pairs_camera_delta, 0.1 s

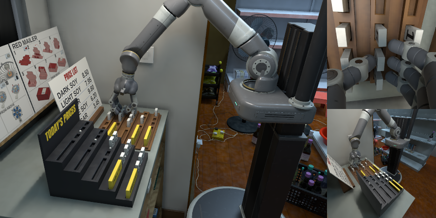R -206 1 1361, -21 86 47, -97 -25 2, 17, tips 0 -21 176, 30 19 178, 0 20 178, -30 19 178. Base. Camera 1541, 4 -89 -46

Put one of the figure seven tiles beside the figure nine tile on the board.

position x=+0 y=+1 z=+0 rotation rx=+0.0 ry=+0.0 rz=+0.1 grip=+1 thumb thumb_x=+0 thumb_y=+0 thumb_z=+0 index index_x=+0 index_y=+0 index_z=+0 middle middle_x=+0 middle_y=+0 middle_z=+0 ring ring_x=+0 ring_y=+0 ring_z=+0 | base forward=+0 left=+0 turn_left=+0.0
